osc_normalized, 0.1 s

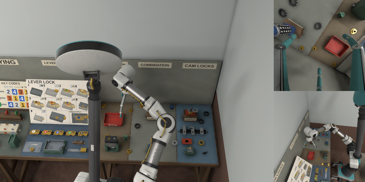R 709 -16 130, 0 0 -100, -22 98 0, 175, tips 0 -96 200, 83 48 200, -83 48 200. Base. Camera -489 -403 1668, 64 18 -74, 23 -97 -3

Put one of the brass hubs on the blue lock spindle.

[0.000, 0.000, 0.007, 0.000, 0.000, 0.000, -0.88, 0.000, 0.031, 0.000, -0.031, -0.019, 0.000, 0.031, -0.019, 0.000, 0.000, 0.000, 0.000]
